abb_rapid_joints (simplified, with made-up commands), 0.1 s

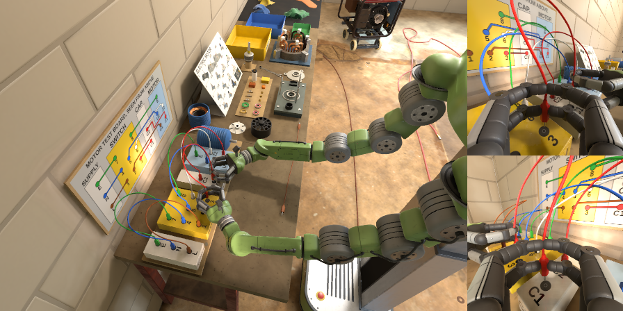R joints -1 16 27 39 112 -52 2, 745 -8 123, 70 71 0, 71 -70 0, 0, tips 18 -8 130, 18 4 131, -18 10 130, -18 -14 130. L joints 6 15 30 36 114 -60 5, 744 74 126, 71 -70 0, -70 -71 0, 0, tips 19 6 131, 18 -4 130, -18 -12 129, -18 12 129. Torso joints 739. Base. Camera 478 630 1042, 17 -63 -76, -97 -24 -1
T_ROB_R: MoveAbsJ [-1.3,16.5,26.6,38.6,112.3,-51.9,1.7], v10, fine, tool0;
T_ROB_R: g_MoveTo 0.0;
T_ROB_R: Set_thumb [18.1,-8.1,130.4];
T_ROB_R: Set_index [18.4,3.7,131.3];
T_ROB_R: Set_middle [-18.4,9.9,130.0];
T_ROB_R: Set_ring [-18.4,-13.7,130.4];
T_ROB_L: MoveAbsJ [6.3,15.4,30.0,35.8,113.7,-60.4,4.5], v10, fine, tool0;
T_ROB_L: g_MoveTo 0.0;
T_ROB_L: Set_thumb [18.6,6.3,130.8];
T_ROB_L: Set_index [18.4,-4.4,130.4];
T_ROB_L: Set_middle [-18.4,-11.7,129.4];
T_ROB_L: Set_ring [-18.4,11.9,129.2];
Set_torso [738.7];
Set_base [0.0,0.0,0.0];

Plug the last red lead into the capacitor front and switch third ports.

T_ROB_R: MoveAbsJ [-1.2,16.5,26.6,38.6,112.3,-52.0,1.8], v10, fine, tool0;
T_ROB_R: Set_thumb [18.1,12.9,112.4];
T_ROB_R: Set_index [18.4,-28.3,99.3];
T_ROB_R: Set_middle [-18.4,-21.1,103.0];
T_ROB_R: Set_ring [-18.4,19.3,103.5];
T_ROB_L: Set_thumb [19.0,-17.8,108.3];
T_ROB_L: Set_index [18.4,29.7,95.0];
T_ROB_L: Set_middle [-18.4,21.5,99.9];
T_ROB_L: Set_ring [-18.4,-21.9,99.7];
Set_base [0.0,0.1,0.0];
